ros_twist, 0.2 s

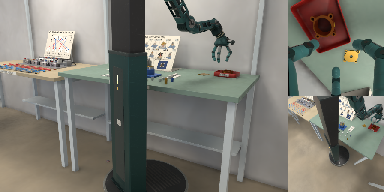R 622 32 963, 0 0 -100, -88 47 0, 75, tips 0 -46 152, 40 23 153, -40 23 153. Base. Camera -715 -1142 1166, 50 82 -26, 85 -52 0

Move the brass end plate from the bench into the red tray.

twist: {linear: {x: -0.167, y: 0.189, z: -0.069}, angular: {x: -0.01, y: -0.01, z: 0.50}}
gripper: {position: 0.076}
thumb: {thumb_x: 0.000, thumb_y: 0.000, thumb_z: 0.000}
index: {index_x: 0.000, index_y: 0.000, index_z: 0.000}
middle: {middle_x: 0.000, middle_y: 0.000, middle_z: 0.000}
cmd_vel: {linear: {x: 0.000, y: 0.000}, angular: {z: 0.00}}
